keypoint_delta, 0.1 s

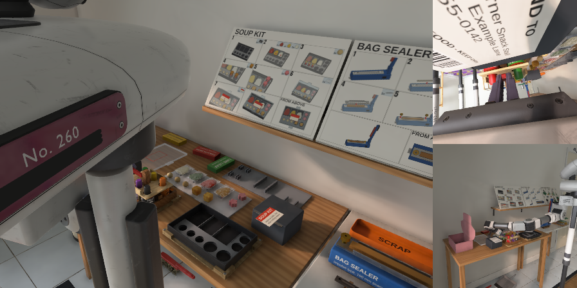R -292 567 939, 60 62 -51, 65 -1 76, 8. Base. Camera 660, 1 44 90, 100 -3 0

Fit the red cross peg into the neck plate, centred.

R501502499505500505495500493 B500500500
